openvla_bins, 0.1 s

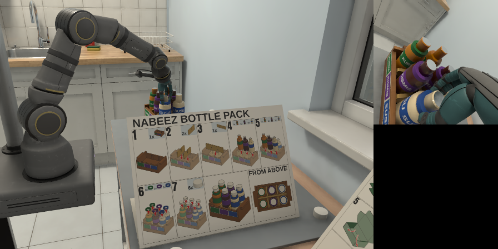R -87 -98 1223, -1 92 39, 32 -36 88, 35, tips 13 14 104, 18 62 105, 3 61 105. Base. Camera 540, 2 -92 -39

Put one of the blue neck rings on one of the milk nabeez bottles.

128 128 128 128 128 128 63 128 128 128 128 128 128 128 128 128 128 128 128
